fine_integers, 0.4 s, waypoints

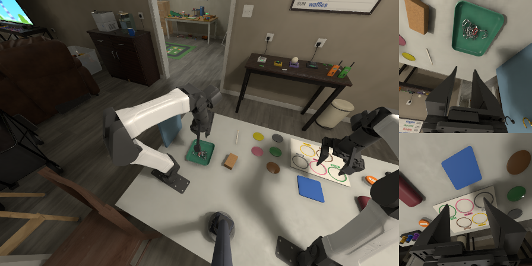R 398 -297 127, 0 -1 -100, 5 100 -1, 75. L 260 234 158, 39 5 -92, -25 97 -5, 36. Camera -93 40 642, 56 33 -76, 51 -86 0
39828,-29740,12695,789,31359,-175,7500,26015,23398,15759,-3589,27158,24,3576

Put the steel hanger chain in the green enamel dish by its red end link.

39834,-29732,12700,787,31356,-174,7500,26010,23399,17661,-3593,27158,26,3577
